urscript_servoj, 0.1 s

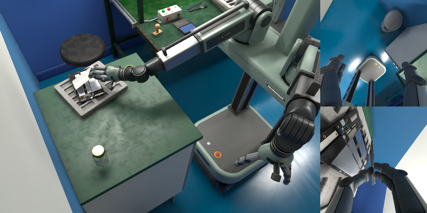R joints 5 75 157 -84 -38 84, 772 -381 95, 69 -68 -27, 32 -5 94, 0, tips 0 -7 145, 12 7 146, -12 7 147. L joints 26 107 111 0 -107 104, 507 391 227, 0 0 -100, 64 -77 0, 126, tips 0 75 145, 12 -74 147, -12 -74 147. Torso joints 650. Camera 960 495 997, -32 -50 -80, -85 52 2
servoj([0.0826, 1.3032, 0.157, -1.4668, -0.6685, 1.4645]) # right
rq_move(255) # right
set_thumb([0.000, -0.007, 0.145]) # right
set_index([0.012, 0.007, 0.146]) # right
set_middle([-0.012, 0.007, 0.147]) # right
servoj([0.4507, 1.8719, 0.111, 0.0016, -1.8710, 1.8191]) # left
rq_move(0) # left
set_thumb([0.000, 0.075, 0.145]) # left
set_index([0.012, -0.074, 0.147]) # left
set_middle([-0.012, -0.074, 0.147]) # left
set_torso([0.650])

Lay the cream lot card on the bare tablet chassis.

servoj([0.0852, 1.2916, 0.160, -1.4628, -0.6629, 1.4701]) # right
rq_move(254) # right
set_thumb([0.000, -0.004, 0.144]) # right
set_index([0.012, 0.004, 0.145]) # right
set_middle([-0.012, 0.002, 0.145]) # right
